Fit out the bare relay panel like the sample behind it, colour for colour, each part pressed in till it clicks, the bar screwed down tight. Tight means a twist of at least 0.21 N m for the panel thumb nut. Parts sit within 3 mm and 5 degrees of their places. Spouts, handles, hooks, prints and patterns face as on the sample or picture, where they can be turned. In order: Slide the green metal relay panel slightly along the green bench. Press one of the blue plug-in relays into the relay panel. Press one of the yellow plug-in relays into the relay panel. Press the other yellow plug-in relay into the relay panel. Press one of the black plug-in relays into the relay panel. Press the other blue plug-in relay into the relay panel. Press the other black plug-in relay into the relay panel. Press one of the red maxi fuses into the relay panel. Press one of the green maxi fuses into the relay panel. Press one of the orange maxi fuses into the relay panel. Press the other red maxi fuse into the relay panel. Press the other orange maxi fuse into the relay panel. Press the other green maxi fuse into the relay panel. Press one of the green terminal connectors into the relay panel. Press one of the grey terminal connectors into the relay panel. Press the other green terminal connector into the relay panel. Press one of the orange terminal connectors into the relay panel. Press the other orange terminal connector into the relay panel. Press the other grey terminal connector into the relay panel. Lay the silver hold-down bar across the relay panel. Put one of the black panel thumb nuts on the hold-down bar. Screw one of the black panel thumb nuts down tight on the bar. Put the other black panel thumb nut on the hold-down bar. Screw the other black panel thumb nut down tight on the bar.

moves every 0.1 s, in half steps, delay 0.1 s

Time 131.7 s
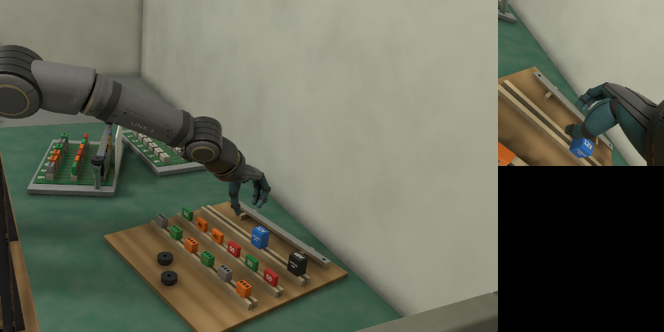C523 R515627490512599510576485563036t512515605i520564605m505564606e421561443

B499471500
B499482500
hold
hold
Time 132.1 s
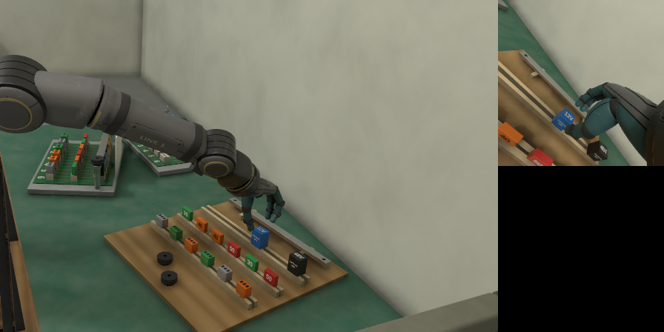C523 R520627481512599510576485563036t512515605i520564605m505564606e425561435

hold
hold
hold
R503518507500502500500
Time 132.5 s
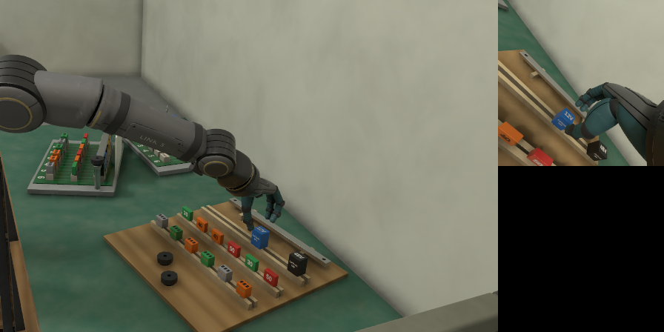C523 R520627481512599510576485563036t512515605i520564605m505564606e425561436

R507538515
R507550515
R504546509
R500528502
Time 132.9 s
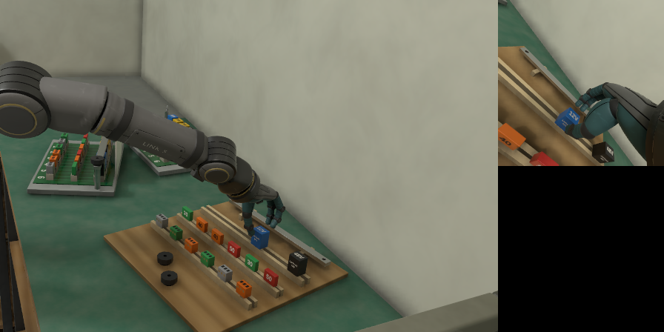C523 R521633483512599510577485562036t512515605i520564605m505564606e427565437

hold
hold
Rt500504500i500497500m500497500
R500500500t500506500i500495500m500494500
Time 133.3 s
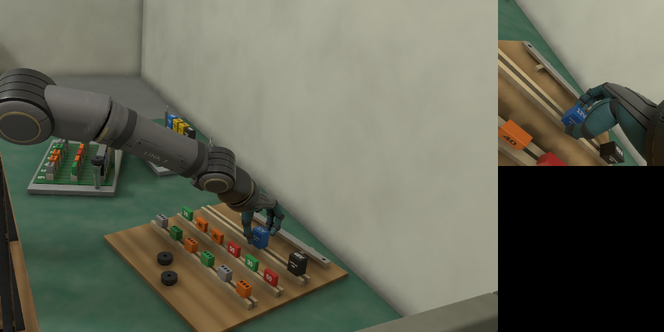C523 R521635483512599510577485562035t512515605i520563605m505563606e427566437

Ri500495500
Rt500506500i500495500m500494500
Rt500505500i500495500m500494500
Rt500505500i500494500m500494500
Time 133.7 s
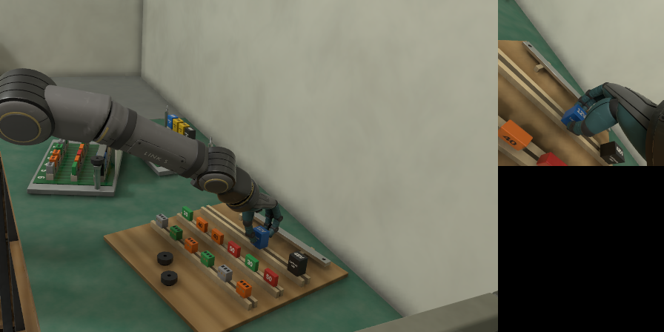C523 R521635483512599510577485562021t512522605i520557606m505556606e427566437

Rt500500499i500494500m500497500
Rt500503499i500499499m500498499
Rt501508498i500498499m500497498
Rt501513497i500498499m500496498
